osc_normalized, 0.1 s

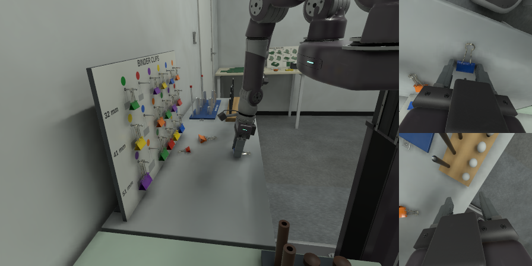R 281 -454 133, 16 -19 -97, -76 -65 0, 63. L 331 -104 18, 21 2 -98, -12 99 0, 52. Base. Camera 310 678 425, 19 -90 -39, -98 -19 -5

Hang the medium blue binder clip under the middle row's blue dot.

[0.000, 0.000, 0.000, 0.000, 0.000, 0.000, -0.35, 0.000, 0.001, -0.002, 0.004, 0.001, -0.002, 0.56, 0.000, 0.000, 0.000]
